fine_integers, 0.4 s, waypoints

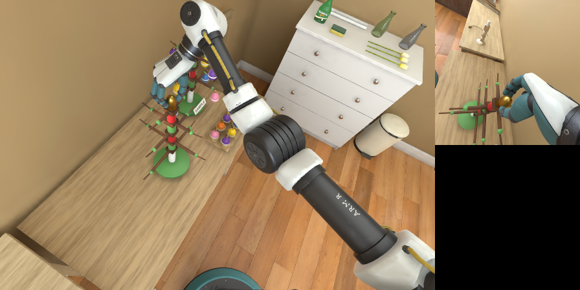R 603 -399 402, -1 0 -100, 49 87 0, 26, tips 15 26 125, 23 68 125, 7 67 125, -10 41 65, -22 39 59. Base. Camera 341 -32 904, 13 -52 -84, -86 -48 16
60282,-39865,40235,-7936,-30295,-29,2643,1517,2598,12455,2342,6765,12517,666,6717,12527,-993,4059,6546,-2151,3929,5925,0,0,0

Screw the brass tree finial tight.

60241,-39846,40083,-8331,-30184,-42,1833,1518,3397,12284,2352,6369,12435,654,6251,12378,-997,4069,6546,-2115,3908,5942,61,20,1
